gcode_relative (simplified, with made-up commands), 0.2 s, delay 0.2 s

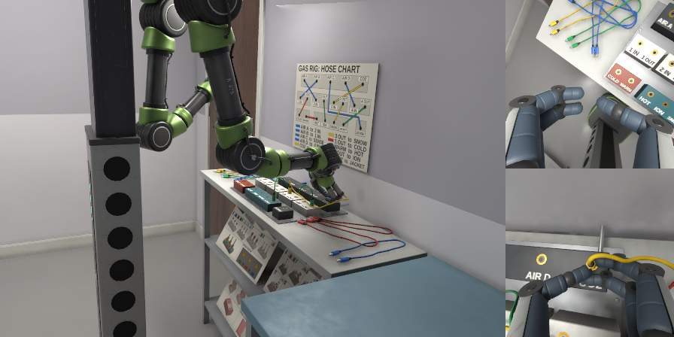R 619 -20 891, 53 15 -84, 18 -98 -6, 0, tips 0 -6 128, 12 14 133, -12 -2 127. L 358 339 1060, 11 33 -94, 48 -84 -24, 16, tips 0 17 129, 12 -16 131, -12 -16 130. Base. Camera -215 -1118 1334, 41 88 -24, 91 -42 3

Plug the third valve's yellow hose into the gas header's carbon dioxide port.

T1 G91 G1 X-8.0 Y-2.0 Z2.9 A0.0 B0.0 C0.0 S18.2
T1 M100 (thumb) 0.0 -3.9 1.4
T1 M100 (index) 0.0 2.0 0.6
T1 M100 (middle) 0.0 3.4 0.6
